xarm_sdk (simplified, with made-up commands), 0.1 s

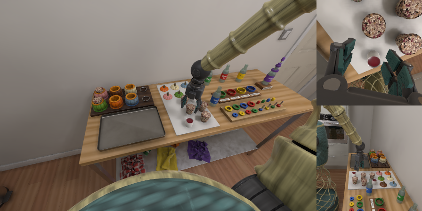R 546 -339 120, 0 2 -100, -74 -68 -1, 67. Base. Head -16 45. Camera 128 -24 620, 67 -20 -71, -28 -96 0
arm.set_servo_cartesian([545.7, -338.9, 119.5, -179.3, 0.6, -47.3])
arm.set_gripper_position(512)
base.move(0.0, 0.0, 0.0)
head.move(-16.3, 45.3)

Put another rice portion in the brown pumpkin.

arm.set_servo_cartesian([523.9, -389.3, 118.2, -179.9, 0.4, -47.4])
